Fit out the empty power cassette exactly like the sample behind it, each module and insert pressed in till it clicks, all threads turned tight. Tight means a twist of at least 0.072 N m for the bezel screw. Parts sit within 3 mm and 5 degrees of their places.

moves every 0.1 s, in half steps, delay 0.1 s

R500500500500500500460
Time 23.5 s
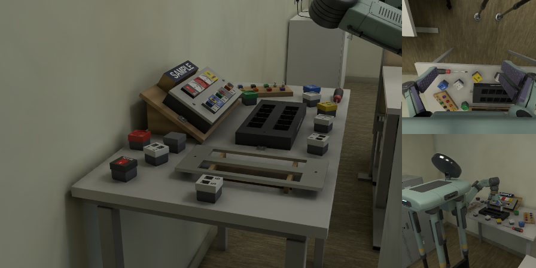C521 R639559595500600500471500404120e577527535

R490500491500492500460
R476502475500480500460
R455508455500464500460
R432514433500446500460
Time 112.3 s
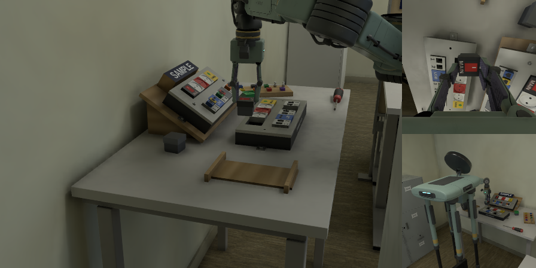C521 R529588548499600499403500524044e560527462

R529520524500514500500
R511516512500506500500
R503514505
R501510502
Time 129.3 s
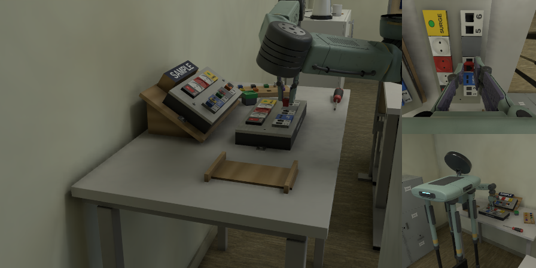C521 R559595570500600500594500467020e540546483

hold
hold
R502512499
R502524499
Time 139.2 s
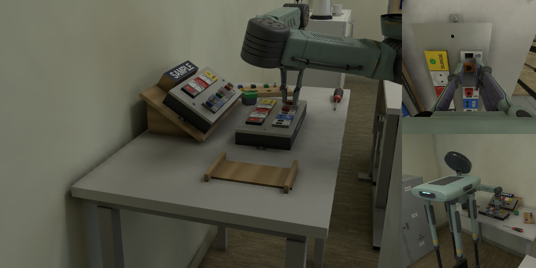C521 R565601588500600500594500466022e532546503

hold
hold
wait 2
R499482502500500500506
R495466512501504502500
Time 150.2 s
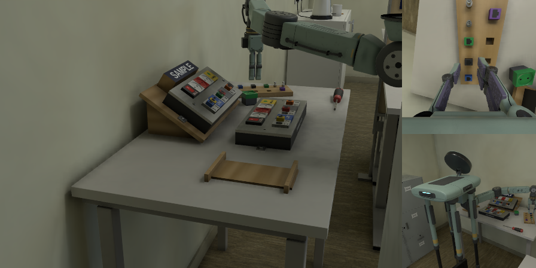C521 R546602671500600499507499400036e553549582

R498504499
hold
hold
hold
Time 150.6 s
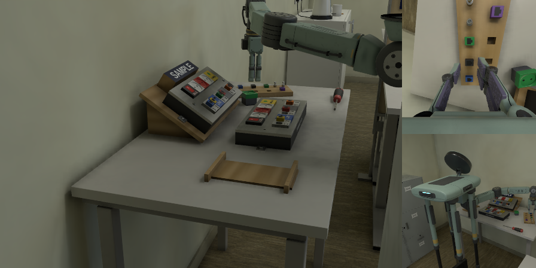C521 R546603671500600500507500400036e553550581

R502516499
R503532497
R501534498499498498500
R499524498499498498473
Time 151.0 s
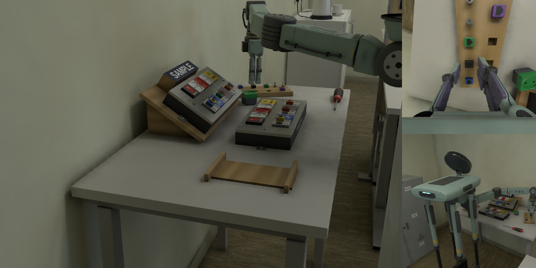C521 R546607671500600500507500400036e552551581

R500512500
hold
R500502500500502500500
hold
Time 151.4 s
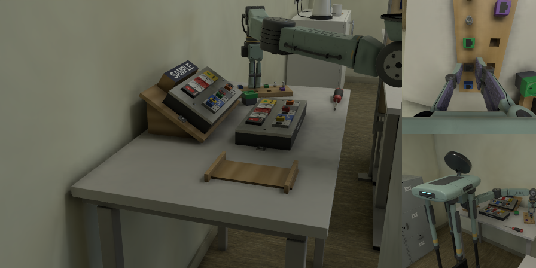C521 R546610671501600500508500400023e552553581

hold
hold
hold
R500482500
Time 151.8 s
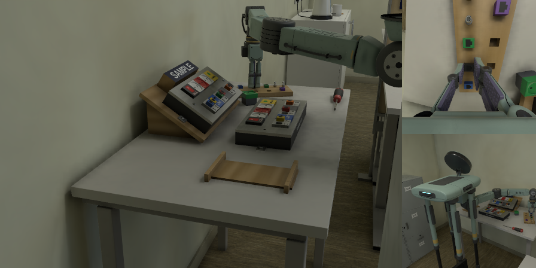C521 R546610671501600500507500400020e552553581

R501464498500498500500
R507454480501490502500
R511458456500482500500
R518462425500470500500
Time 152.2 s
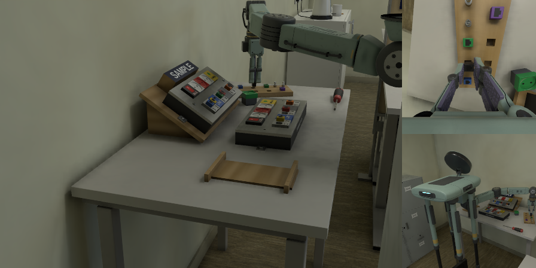C521 R547604669500600500510500401020e551550579

R524464403499458498500
R529468387498452499500
R530470383497450497500
R531476380498450499500
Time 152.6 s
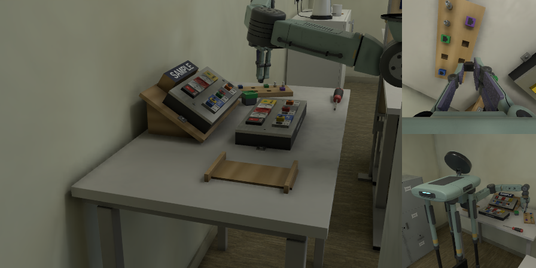C521 R552596651499600501537501407020e540544561

R533478378498448499500e471482396
R533482380497448497500
R531484378499448496500
R531488380498450499500
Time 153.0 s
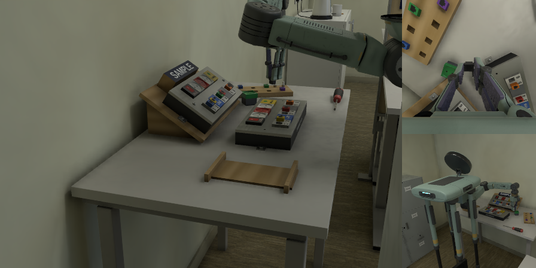C521 R558592625499600501568501427020e534540538

R532492382498450499500
R527500398498456499500
R522506416498464499500
R514512443498476499500
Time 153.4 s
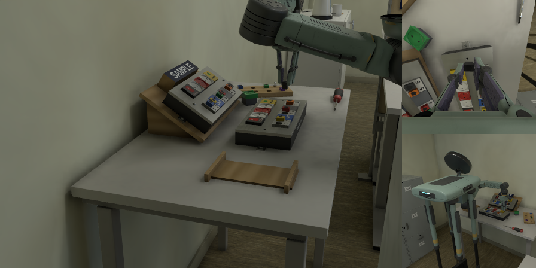C521 R564590601499600501589501454020e533535517

R509514465499484498500
R504514484499492498500
R502514493
R499510498
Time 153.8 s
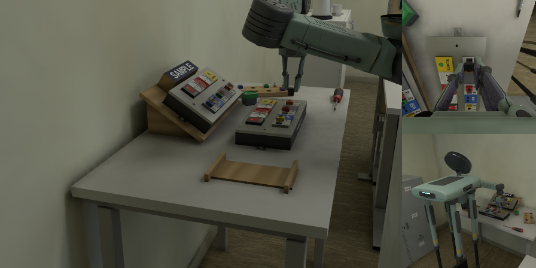C521 R567593593500600500594500466020e534535508

R500506500
hold
hold
hold
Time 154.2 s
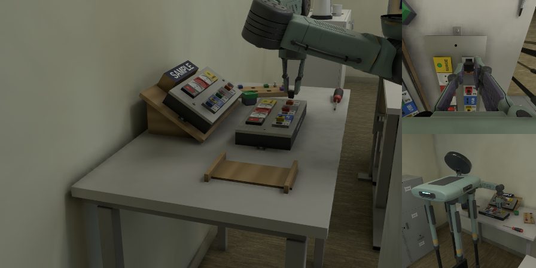C521 R567594593500600500594500466020e534536508

R500510500500498500500
R500522500500496500500
R500532500500496500500
R500534500
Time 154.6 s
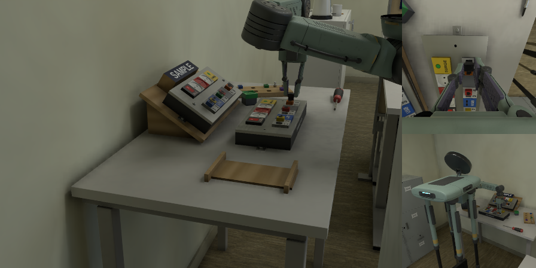C521 R567598593500600500595500468020e534537508

R500532500
R500530500
R500522500
hold
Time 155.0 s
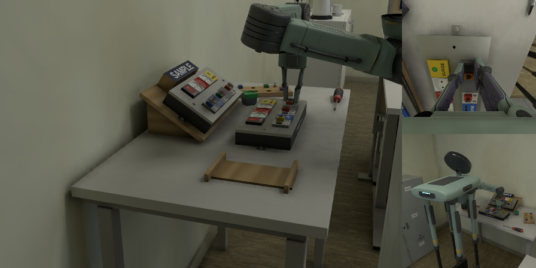C521 R567601593500600500595500469020e533538509

hold
R500508500
R500498500
R500494500
hold
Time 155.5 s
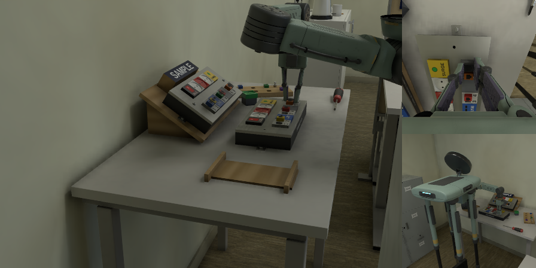C521 R567601593500600500595500469020e533538509

hold
R500496500500500500510
R500498500
hold
hold
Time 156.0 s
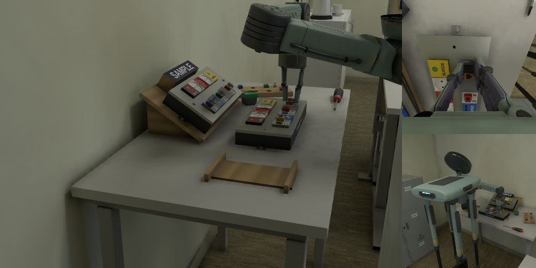C521 R567601593500600500595500469027e533538508

R500502500
hold
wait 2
R501484502500502500506
R499470511500506500500
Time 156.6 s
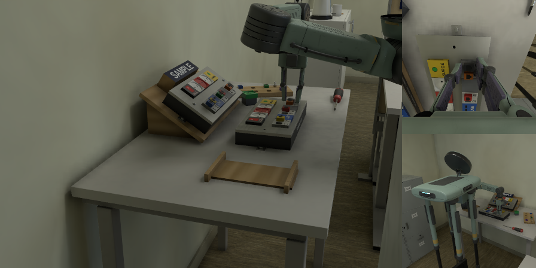C521 R567601593500600500595500469030e533538509

R496468540500516500500
R493476570498530501500
R489486600498542501500
R487492619500550500500e497520615
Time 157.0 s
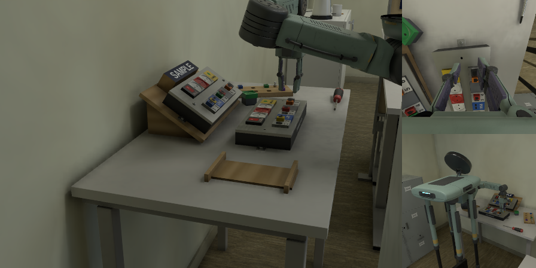C521 R566595603500600499589500454036e533536517

R487496627502552499500
R487500627502554499500
R486504630502556501500
R486508630502554501500
